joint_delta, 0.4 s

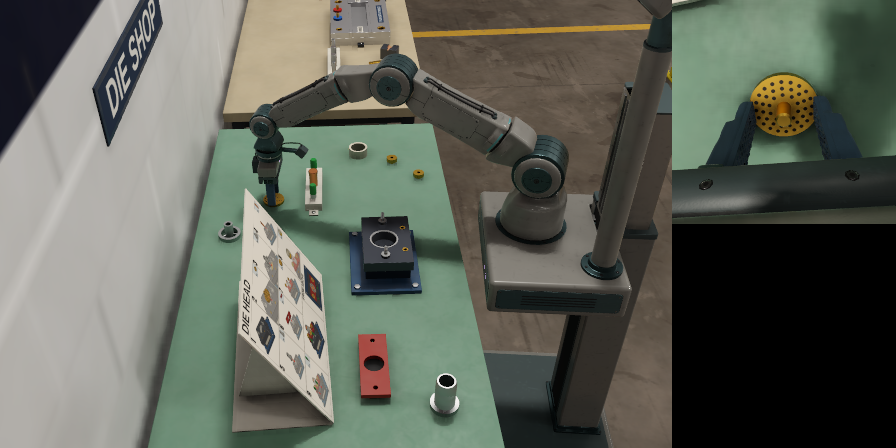R joints 15 59 5 62 -5 59 -11, 709 -145 22, 0 0 -100, -1 100 0, 46. Torso joints 538. Base. Camera 365 1414 1155, 9 -78 -62, -100 -9 -3

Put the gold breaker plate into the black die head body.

R501499501502499498495460
